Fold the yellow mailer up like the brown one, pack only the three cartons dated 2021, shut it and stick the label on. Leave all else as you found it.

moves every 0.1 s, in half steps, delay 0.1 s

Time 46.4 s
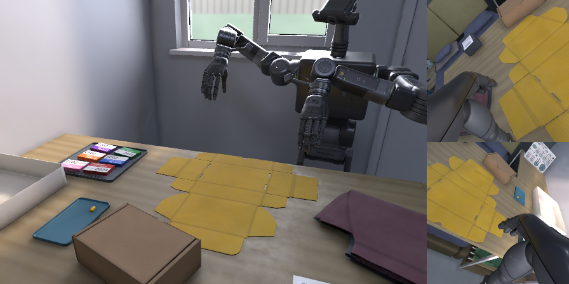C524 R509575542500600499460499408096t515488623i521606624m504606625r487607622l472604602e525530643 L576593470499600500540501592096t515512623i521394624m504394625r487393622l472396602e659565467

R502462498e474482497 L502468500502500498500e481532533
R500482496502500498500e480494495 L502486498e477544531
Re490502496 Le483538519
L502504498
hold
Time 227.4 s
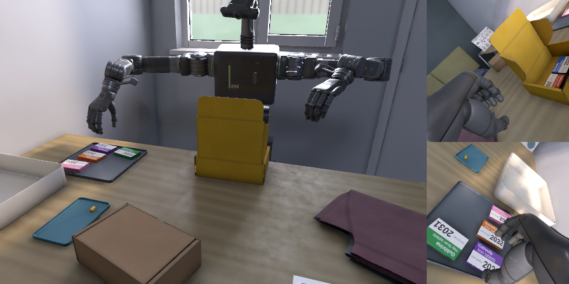C524 R398607525501600500458500409063t515508625i521586626m504586626r488586622l472588609e405562626 L585580484474594477572534561026t515473624i521433625m504432625r488432622l472430609e670556563

R492558502
R500524502
hold
R502498502500502500500
hold
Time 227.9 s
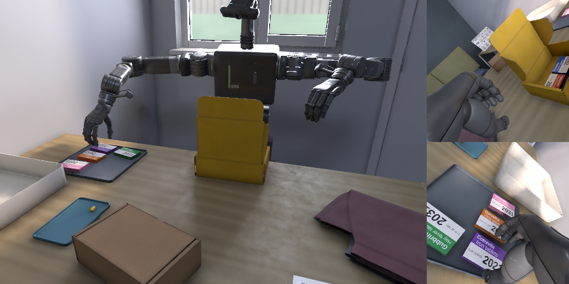C524 R394618525500600500458500409063t515508625i521586626m504586626r488586622l472588609e405563626 L585580484474594478572534561026t515473624i521433625m504432625r488432622l472430609e670556563

hold
R500508498t500501500m500499500r500498500l500498500
R500518496t500508500i500496500m500498500
R500526498t500501500i500498500l500498500
R500526498t500507500i500496500m500497500
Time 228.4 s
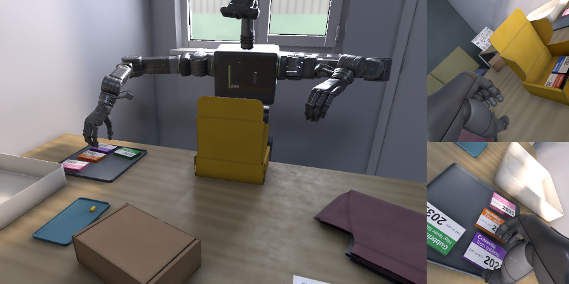C524 R394620525500600500457500410061t515509625i521585626m504585626r488585622l472587609e405564626 L585580484474594478572534561026t515473624i521433625m504432625r488432622l472430609e670556563

R502526500t500498500i500501500m500499500
R502522500
R502512502i500501500
hold
hold
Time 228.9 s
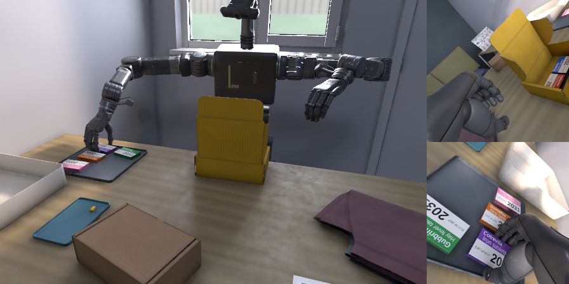C524 R394626525500600500457500410057t515511625i521584626m504583626r488584622l472586609e405565625 L585580484474594478572534561026t515473624i521433625m504432625r488432622l472430609e670556563

Rt500498500
hold
Rt500504500i500495500m500495500r500495500l500495500
R500500500
Rt500504500m500495500r500495500l500495500
Rt500501500i500499500m500499500r500494500l500495500
Rt500506499i500498499m500499499
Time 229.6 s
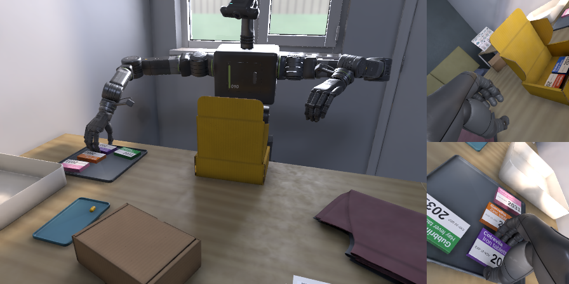C524 R394626525500600500457500410053t515513625i521580626m504580626r488580622l472581609e405565625 L585580484474594478572534561026t515473624i521433625m504432625r488432622l472430609e670556563

Rt500510499i500496499m500498499r500499500
hold
Rt500510499i500496500m500497500r500499500l500499500
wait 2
R502490502
R500476502
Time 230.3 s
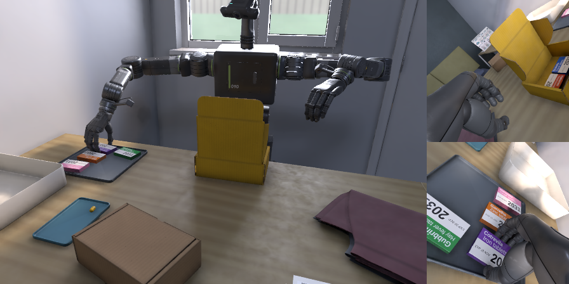C524 R394626525500600500457500410051t516514624i521580625m504579626r487579622l472576609e405565625 L585580484474594478572534561026t515473624i521433625m504432625r488432622l472430609e670556563

R500460500
R500448500
R502436500
R502428502
R500440502
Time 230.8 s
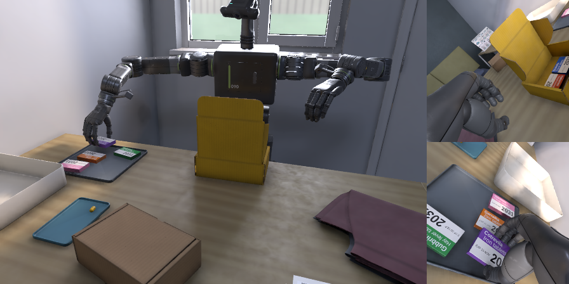C524 R394617525500600500457500410051t516514624i521580625m504579626r487578622l472576609e405563626 L585580484474594478572534561026t515473624i521433625m504432625r488432622l472430609e670556563

R500466502
hold
hold
hold
Rt499508499i500495500
R502498500
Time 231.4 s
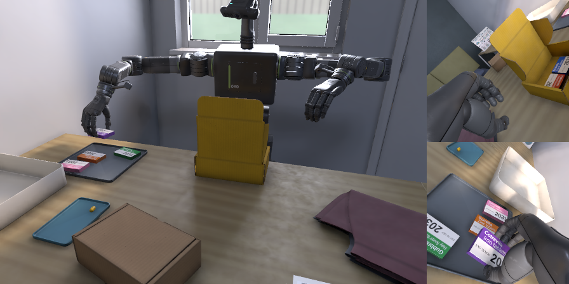C524 R394609525500600500457500410051t516514624i521580625m504579626r487578622l472576609e405562626 L585580484474594478572534561026t515473624i521433625m504432625r488432622l472430609e670556563

R504500498e498492498
hold
hold
hold
R528472499500498500500
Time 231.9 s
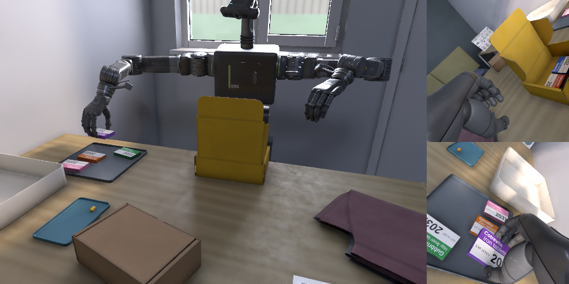C524 R394609524500600500457500410051t515514624i521580626m504579626r487578622l472576609e405561625 L585580484474594478572534561026t515473624i521433625m504432625r488432622l472430609e670556563

R560452494500496500500
R594454488498492500500
R610480486500492500500
R618494485500490500500
R621496483500490500500
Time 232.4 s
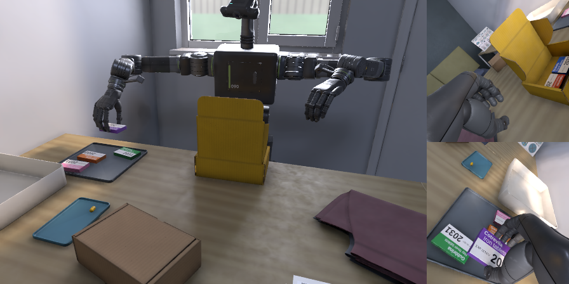C524 R410603523500600500461500408051t515514624i521580626m504579626r487578622l472576609e404561623 L585580484474594478572534561026t515473624i521433625m504432625r488432622l472430609e670556563

R620496485500490500500
R622498485500490500500
R620498485500490500500e507500434
R618496485500490500500
R618494485500490500500
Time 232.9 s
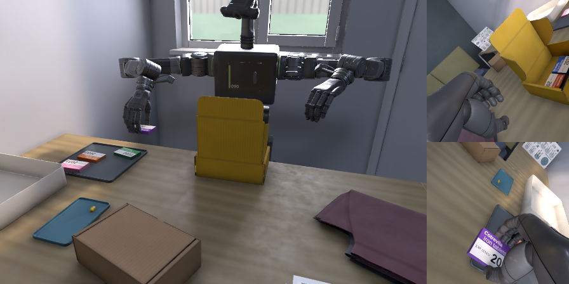C524 R439603519500600500468500405051t515514624i521580626m504579626r487578622l472576609e405562609 L585580484474594478572534561026t515473624i521433625m504432625r488432622l472430609e670556563

R620496485502490498500
R619498483502492498500
R617498483500492500500e540500402
R617498481500494500500e548498400
R617496479500494500500e560496398
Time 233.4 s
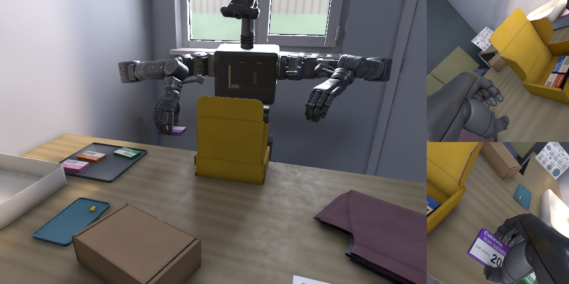C524 R468602514500600500476500403051t515514624i521580626m504579626r487578622l472576609e412563587 L585580484474594478572534561026t515473624i521433625m504432625r488432622l472430609e670556563

R615498475e570500397
R613498474e578498403
R615498473e586498407
R615498473e593498414
R613498474e597498422
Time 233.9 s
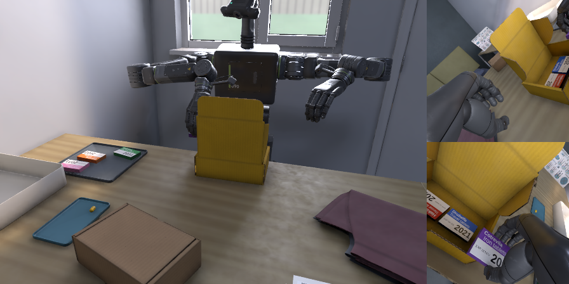C524 R497602508500600501478501402051t515514624i521580626m504579626r487578622l472576609e430562562 L585581484474594478572534561026t515473624i521433625m504432625r488432622l472430609e670556563

R611498470e599498432
R594504454e590500446
R570510437498500498500
R535530427
R509548432
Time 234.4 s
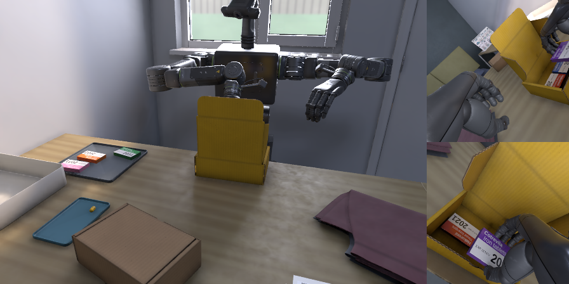C524 R522603497500600501478500402051t515514624i521580626m504579626r487578622l472576609e452562547 L585580484474594478572534561026t515473624i521433625m504432625r488432622l472430609e670556563

R494570452
R493582478e506540502
R496572496
R496546500t501509499i499496499r501498499
R496522502
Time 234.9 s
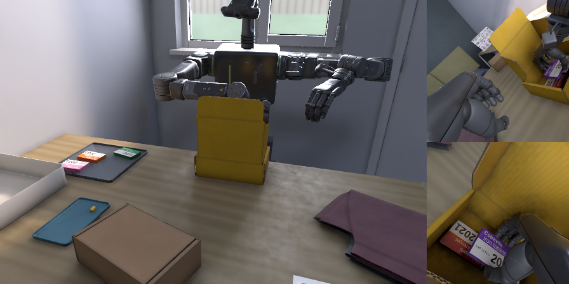C524 R524619487500600500478500402051t515514624i521580626m504579626r487578622l472576609e457570546 L585580484474594478572534561026t515473624i521433625m504432625r488432622l472430609e670556563

hold
hold
hold
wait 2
R496498504
hold
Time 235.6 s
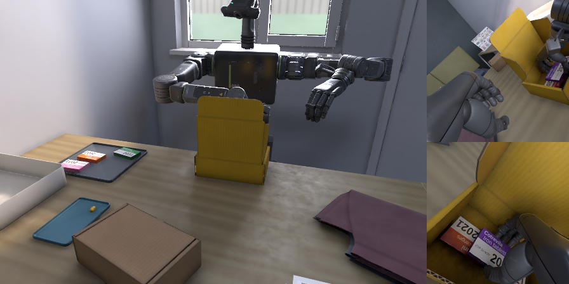C524 R523622487500600500478500402051t516514624i521580625m504579626r488578621l472576609e456572546 L585581484474594478572534561026t515473624i521433625m504432625r488432622l472430609e670556563

hold
hold
Rt499506500i500496500m500498499r499500500
Rt500502500i500499500m500499500r500499500
R498496502t500499500i500501500m500501500r500501500l500501500
Rt500499500i500502500m500502500l500502500
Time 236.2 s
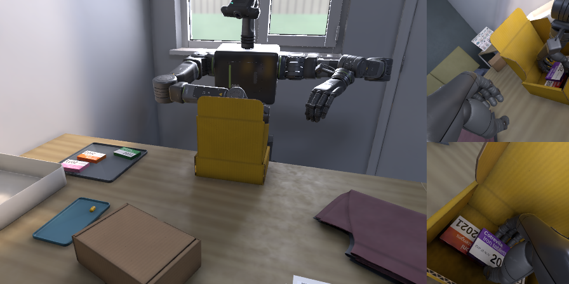C524 R523622487500600500478500402052t515513624i521580625m504579625r488578621l472576609e456572546 L585581484474594478572534561026t515473624i521433625m504432625r488432622l472430609e670556563

Rt500499500i500502500m500502500r500502500l500503500
Rt500498500i500503500m500503500r500503500l500503500
Rt500495500i500505500m500505500r500506500l500505500
Rt500496500i500503500r500506500l500508500
hold
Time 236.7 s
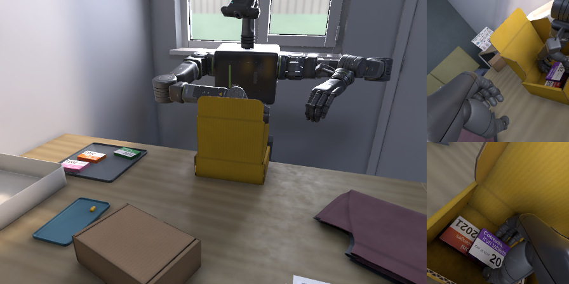C524 R523622487500600500478500402061t515509624i521585625m504584626r488583621l472581609e456572546 L585581484474594478572534561026t515473624i521433625m504432625r488432622l472430609e670556563

hold
Rl500502500
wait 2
R500496502
R498488504
R498456506
R496424510500498500500
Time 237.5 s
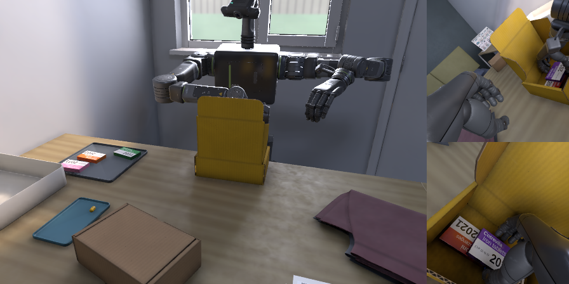C524 R523621487500600500478500402063t515508624i521585625m504586625r488586621l472588609e456572546 L585581484474594478572534561026t515473624i521433625m504432625r488432622l472430609e670556563

R497408524500496500500e488450498
R496416546500492500500
R487438573500484500500
R473462589500476500500
R443482582500468500500
